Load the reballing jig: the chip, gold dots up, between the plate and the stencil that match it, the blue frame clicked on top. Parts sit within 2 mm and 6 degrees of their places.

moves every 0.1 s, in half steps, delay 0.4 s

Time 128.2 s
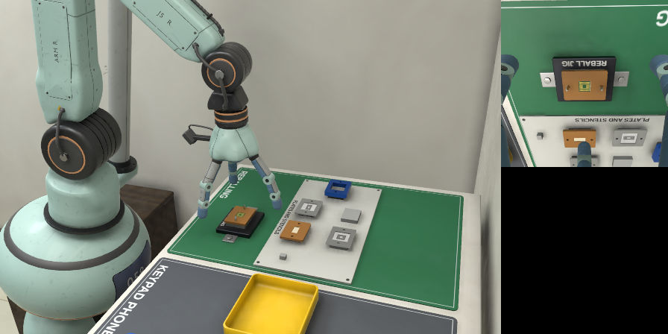C526 R487627467500600500579500561142t500419647i570540647m430540647e421511484

R554504474500480500500t500506499i491495499m509495499
R567504469500480500500t500505500i490494500m510494500
R578504463500480500500t500505500i489494500m511494500
R585504462500480500500t500506500i489494500m511494500
R585506462499480499500t500507500i490494500m511494500
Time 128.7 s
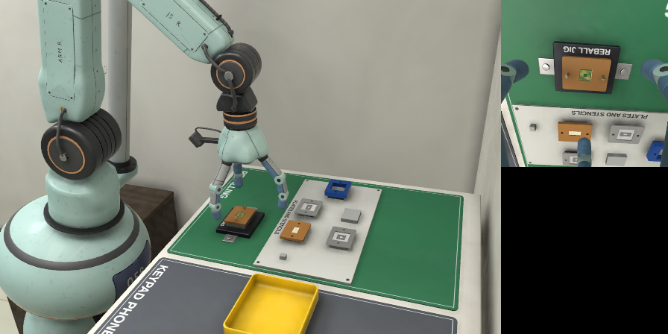C526 R493628464500600500573500568123t500431647i560535647m439535647e426512482

R585506462499480499500t500508500i490494500m511494500
R582504462499480499500t500509500i490494500m511494500
R571504468500480497500t500509500i495497500m504498500
R557504474500480497500t500509500i496497500m504498500
R542502482499480499500t500510500i497498500m503498500
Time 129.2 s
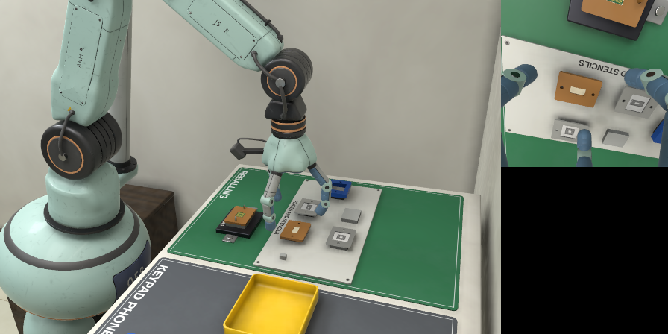C526 R514629455499600500559500581094t500440647i545526646m455526646e445517476

R528502488499482499500t500501500
R514502494t500508499i487493497m513492497
R504500498500496500500t500505500i499499500m501499500
hold
Rt500502500
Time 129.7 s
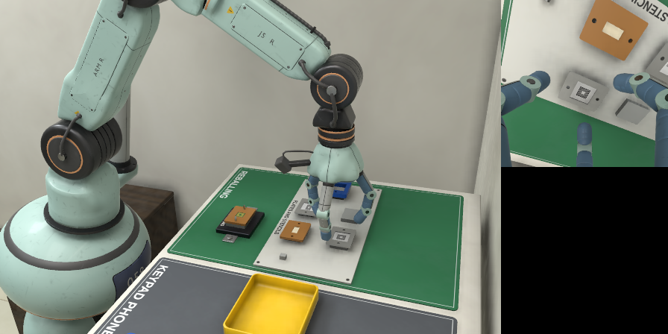C526 R532630447500600500542500591070t500454647i536521647m464521647e459525471

R499502501t500501500
R500514500i501501500
R500526500
R501532499
R500532500
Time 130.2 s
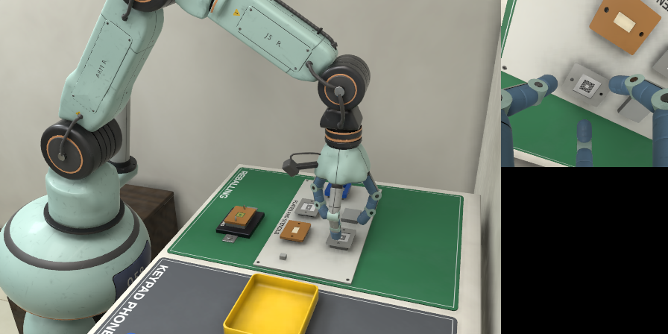C526 R534630446500600500537500593061t500460647i533519646m467519646e461526471

R500524500
R500516500
R500508500
hold
Rt500506500i495497500m504498500
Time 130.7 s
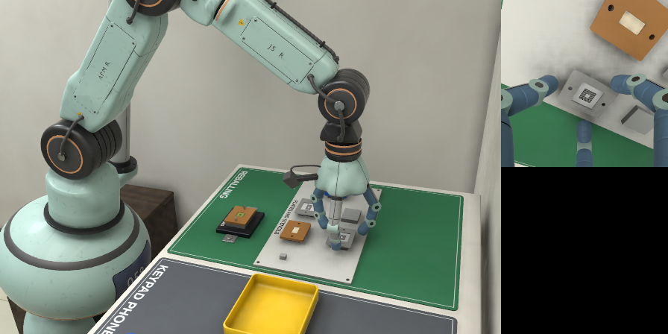C526 R534637446500600500537500593062t500461646i534519646m466519646e463528470

Rt500510500i491495500
Rt500505500m504498500
Rt500505500i496498500m504498500
Rt500501500i501500500m501500500
Rt500502499i498499499m503499499
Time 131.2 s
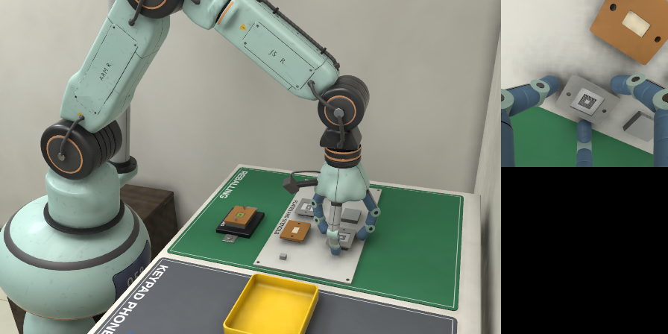C526 R534639446500600500537500593058t500464646i532519646m468518646e464529469

hold
hold
Rt500501500i498499500
hold
hold
R500492500
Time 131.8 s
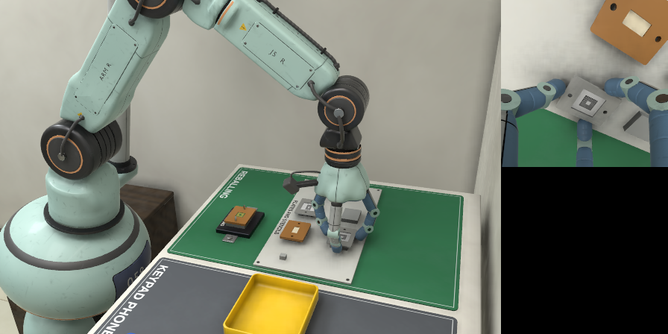C526 R534639446500600500537500593049t500469646i528516646m470517646e464529469

R500480500
R496462502i497499500
R485452505
R458460518i497499499
R432478529
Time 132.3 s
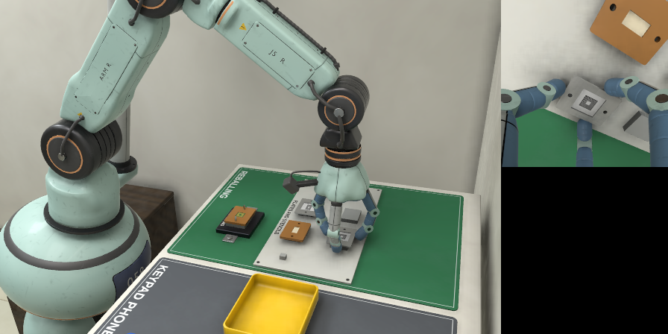C526 R534638446500600500537500593049t500469646i528516646m470517646e464529470

R415490535
R412498536
R414502537
R412502538
R411500537
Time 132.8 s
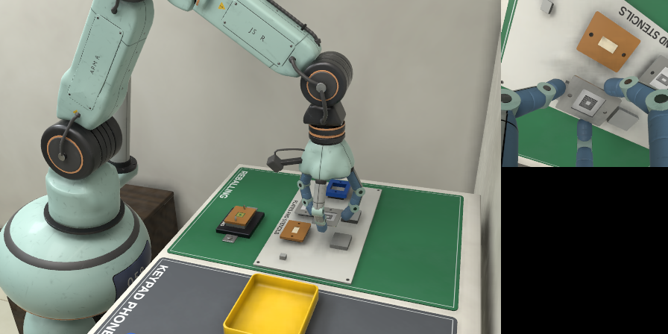C526 R525629450500600500537500593049t500469646i527516646m470517646e453522473

R415500535
R426504529
R443510523
R464516515501498501500
R485518508
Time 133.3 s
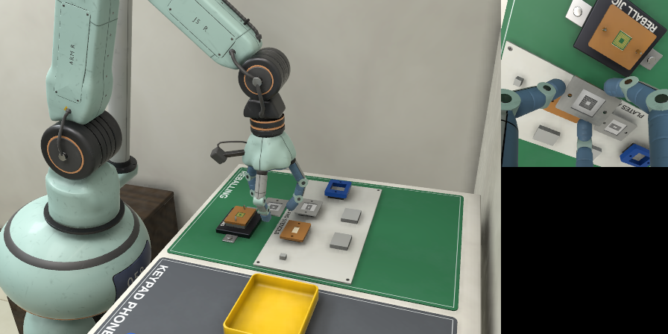C526 R501629460500600500537500593049t500469646i527516646m470517646e434513480

R496512502
R500504500
Rm502499500
hold
hold
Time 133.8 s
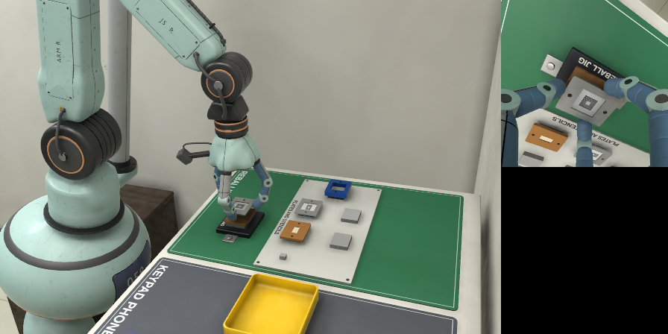C526 R487632465500600500537500593049t500469646i527516646m470517646e424511483

R500504500
R500506500
R500506500
R500506500
hold
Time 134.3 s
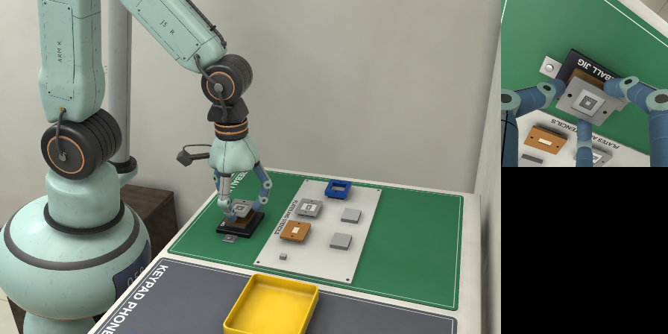C526 R487632465500600500537500593049t500469646i527516646m470517647e424511483

R500502500
hold
hold
R500504500
R500508500
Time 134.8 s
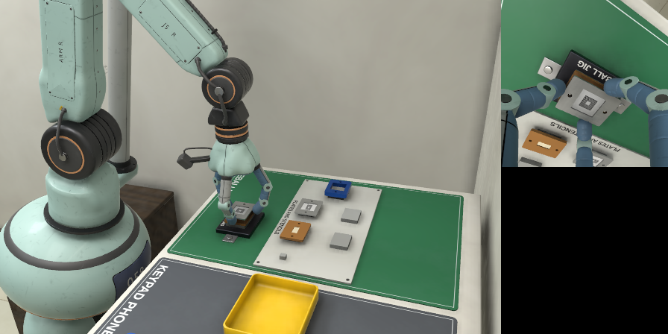C526 R487634465500600500537500593049t500469646i527516646m470517647e426512483

R500510500
R500510500
hold
hold
Ri497500500
hold
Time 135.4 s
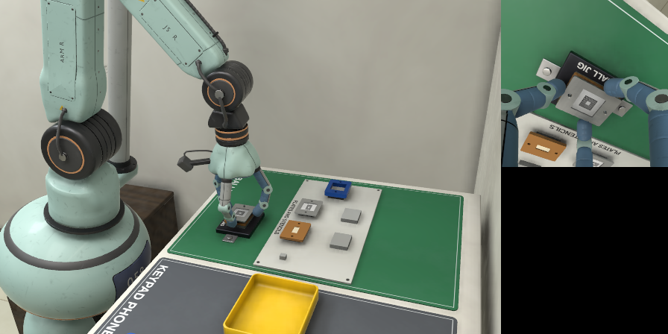C526 R487635465500600500537500593049t500469646i527516646m470517647e427512482

Ri498500500
Rt500501500i499500500m501500500
Rt500499500i501500500m499501500
Rt500496500i503501500m497502500
Ri503502500m497502500
Rt500497500
Rt500497500i502501500m501500500
Ri502501500m501499500
R500498500t500496500i504502500m499501500
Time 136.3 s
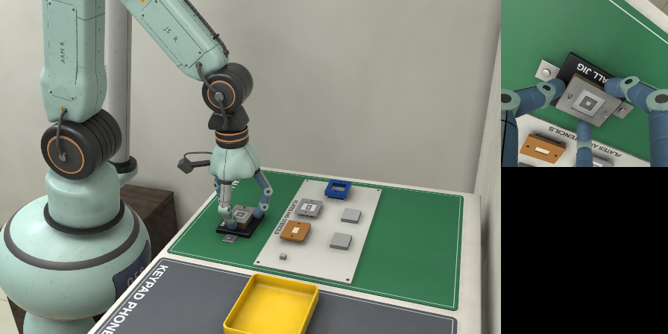C526 R487636465500600500537500593051t500468646i528516646m469518647e427512482

R500488500m498501500
R503474503
R516466509t500499500
R536466517
R562480528
R581494537
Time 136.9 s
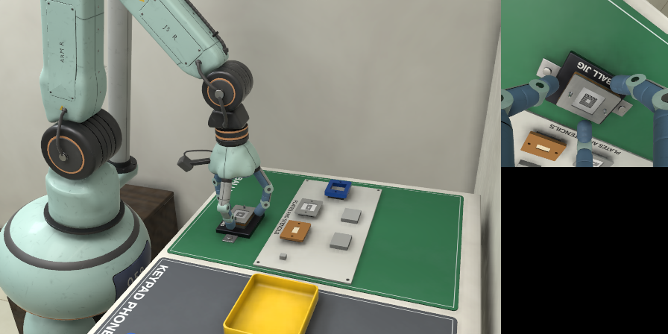C526 R487634465500600500537500593062t500461646i534519647m466519647e426512482

R588500541
R588500541
R588500541
R588500541
R588500541
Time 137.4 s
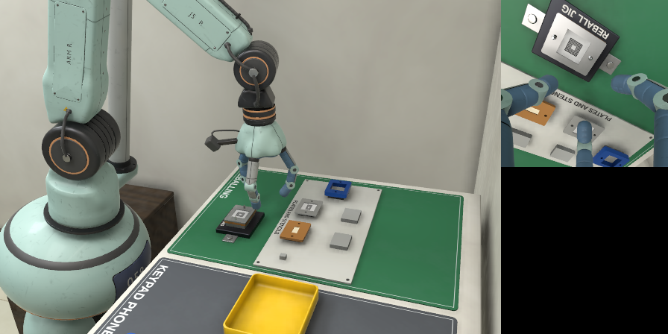C526 R502628472499600500537500593063t500461646i534520647m466520647e431513481

R583500540501502499500
R573500533
R562502528
R542502520
R527500515
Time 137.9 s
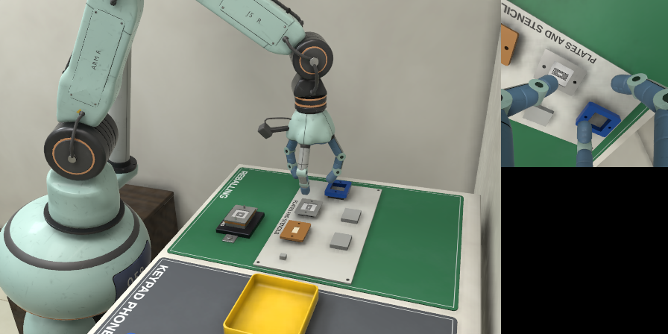C526 R526628484499600500537501593063t500461646i534520647m466520647e450519482

R513500507
R504500501
hold
hold
R500514500
